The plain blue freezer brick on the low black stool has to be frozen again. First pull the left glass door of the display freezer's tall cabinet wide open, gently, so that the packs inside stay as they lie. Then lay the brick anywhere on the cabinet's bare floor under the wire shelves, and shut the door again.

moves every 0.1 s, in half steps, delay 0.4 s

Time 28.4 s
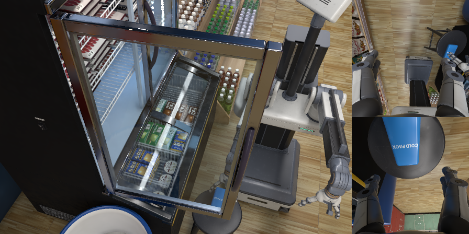C550 R567924459489595469594500465126t500425645i512574647m488574647e583855499 L654834397500600500405500530126t500575645i512426647m488426647e662779421

hold
hold
hold
hold
R500498498
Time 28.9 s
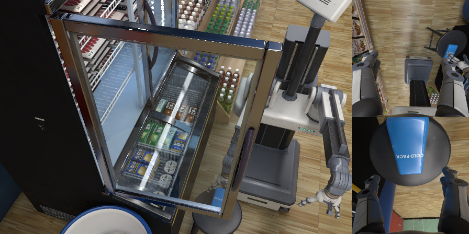C550 R566927461490595471594500466126t500425645i512574647m488574647e582857499 L654834397500600500405500530126t500575645i512426647m488426647e662779421

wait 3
R503508507496500501500t500505500i500495499m500495499
R505520515489500504500
R509538526482500507500t500505500
R514552533476500510500t500504500i500497500m500497500
R513554529476500510500t500503501i500497501m500496501
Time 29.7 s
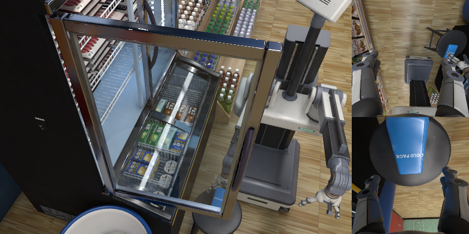C550 R566928461489595470594500466126t500426646i512572647m488572647e582858499 L654834397500600500405500530126t500575645i512426647m488426647e662779421

R508536520482500507500t500511503i500490503m500490503
R502516509t500501501i500498501m500497501
Rt500507501i500493501m500493501
Rt500497499i500502499m500502499
Rt500505500i500497500m500497500
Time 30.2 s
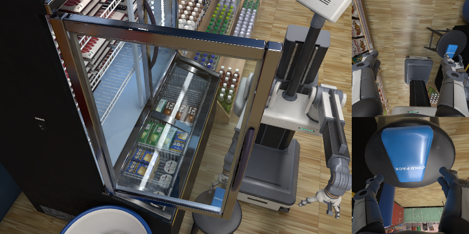C550 R568940467484587454594500466113t500434647i512565648m488564647e588870513 L654834397500600500405500530126t500575645i512426647m488426647e662779420

Rt500495498i500505499m500506499
Ri500504499m500505499 L500502500
R502496502e502500502 L500512500e500514500
Ri500502499e502502502 L502522502e500524500
Re501504504 L502528502e502530502
Re502504502 L502530502e500534500
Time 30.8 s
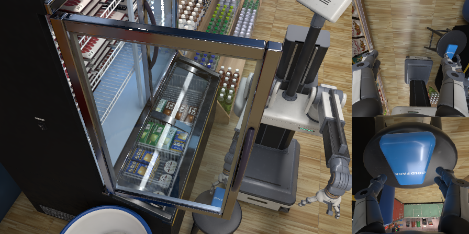C550 R568940467483587454594500466109t500437647i512563648m488563648e588871513 L654834397500600500405500530126t500575645i512426647m488426647e662779420

R500496500e502506502 L500532502e500534500
R500498500e502506502 L500530502e500534500
Re502506502 L500526502e500528500
Re502504502 L502518500e500520500
L502510500
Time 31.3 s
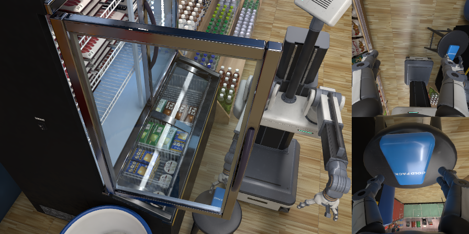C550 R568940467483587454594500466115t500433646i512566647m488566647e588872514 L654842397500600500405500530126t500575645i512426647m488426647e662787421

hold
L500498502
hold
hold
R500500502
